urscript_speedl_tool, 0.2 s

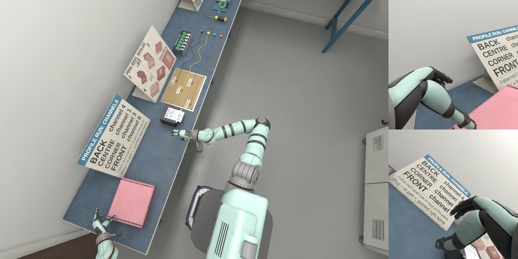R -106 1040 334, -56 82 8, -78 -56 27, 55, tips 13 5 105, 18 73 105, 3 73 105. L -468 1039 -80, -2 75 66, 84 37 -39, 59, tips 13 11 103, 13 -85 105, 5 -37 63. Base. Camera 1175, 0 94 34, 100 0 0

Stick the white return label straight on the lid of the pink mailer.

speedl(in_tool([-0.238, -0.008, -0.034, -0.14, -0.16, -0.02]), a=5) # right
rq_move(81) # right
set_thumb([0.000, 0.000, 0.000]) # right
set_index([0.000, 0.000, 0.000]) # right
set_middle([0.000, 0.000, 0.000]) # right
speedl(in_tool([0.000, 0.000, 0.000, 0.00, 0.00, 0.00]), a=5) # left
rq_move(67) # left
set_thumb([0.000, 0.000, 0.000]) # left
set_index([0.000, 0.000, 0.000]) # left
set_middle([0.000, 0.000, 0.000]) # left
set_base([0.000, 0.000, 0.00])
